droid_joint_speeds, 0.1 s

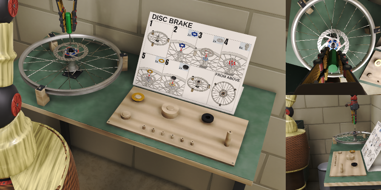R joints 1 23 26 76 0 56 -4, 685 -12 218, 0 0 -100, 4 -100 0, 21. Torso joints 251. Base. Camera -619 -385 969, 78 4 -63, 9 -99 4

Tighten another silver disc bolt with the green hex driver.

[-0.03, -0.04, 0.02, 0.05, 0.01, -0.01, -2.01, 0.91, 0.000, 0.000, 0.000, 0.00]
